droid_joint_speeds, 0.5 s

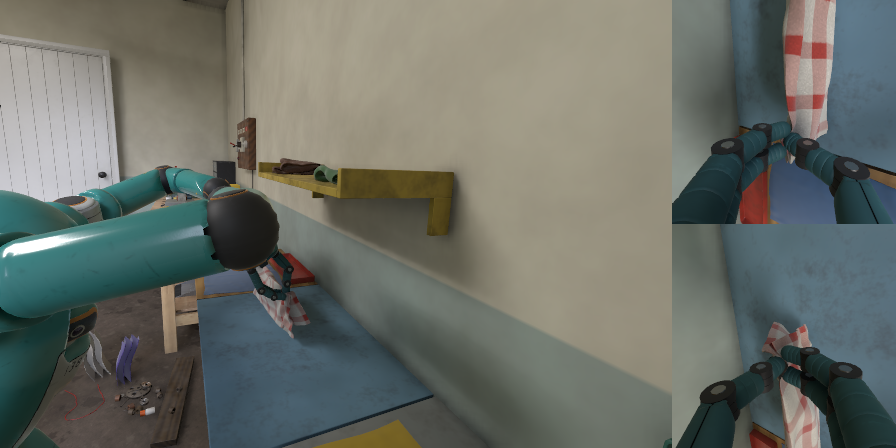R joints 128 52 -78 116 74 -89 -86, 529 -39 134, 50 -1 -86, -86 1 -50, 0, tips 0 -8 146, 12 5 147, -12 5 147. L joints 123 85 -80 127 -103 76 -108, 534 214 136, 50 -1 -87, -87 2 -50, 0, tips 0 8 145, 12 -2 147, -12 -4 146. Torso joints 343. Base. Camera 335 -725 427, 42 89 -18, 91 -42 4

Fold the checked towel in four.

[-0.06, -0.04, -0.10, 0.34, -0.04, -0.01, 0.37, 1.00, 0.000, 0.000, 0.000, 0.000, 0.000, 0.000, 0.000, 0.000, 0.000, -0.10, 0.07, -0.04, 0.25, 0.09, 0.03, 0.14, 1.00, 0.000, 0.000, 0.000, 0.000, 0.000, 0.000, 0.000, 0.000, 0.000, -0.006, 0.000, 0.000, 0.000]
